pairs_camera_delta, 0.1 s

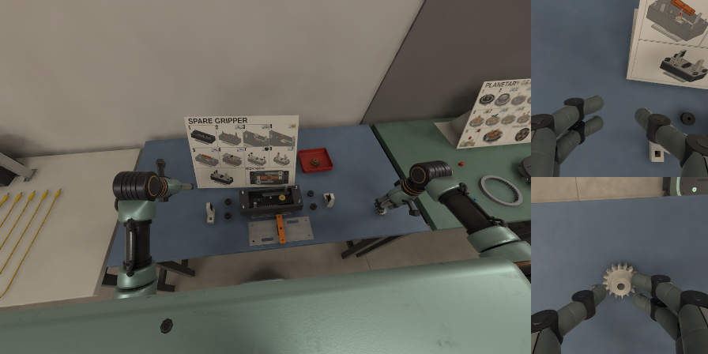R 468 118 742, 0 54 84, -99 10 -6, 25, tips 0 -22 146, 12 20 147, -12 20 147. L -301 40 669, -5 8 100, 100 -8 5, 31, tips 0 24 145, 12 -24 146, -12 -24 146. Base. Camera 1530, 0 -55 -84

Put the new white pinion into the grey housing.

R: position x=+0 y=+6 z=+9 rotation rx=-0.3 ry=-0.4 rz=-0.5 thumb thumb_x=+0 thumb_y=+0 thumb_z=+0 index index_x=+0 index_y=-1 index_z=+0 middle middle_x=+0 middle_y=+0 middle_z=+0 | L: position x=+0 y=+0 z=+0 rotation rx=+0.0 ry=+0.1 rz=+0.0 grip=+1 thumb thumb_x=+0 thumb_y=+0 thumb_z=+0 index index_x=+0 index_y=+0 index_z=+0 middle middle_x=+0 middle_y=+0 middle_z=+0 | base forward=+0 left=+0 turn_left=+0.0
